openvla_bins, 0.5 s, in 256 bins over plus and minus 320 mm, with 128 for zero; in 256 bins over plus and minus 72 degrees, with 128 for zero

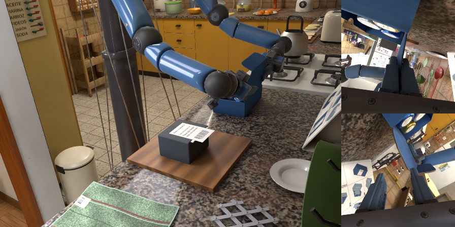R 256 -95 1030, 56 -7 82, -68 -61 41, 44. L 366 -150 1245, -57 68 -47, 81 35 -48, 8. Base. Camera 542, -8 -90 -43

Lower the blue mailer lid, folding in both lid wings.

130 137 130 110 133 112 118 128 128 128 128 128 128 0 128 128 128
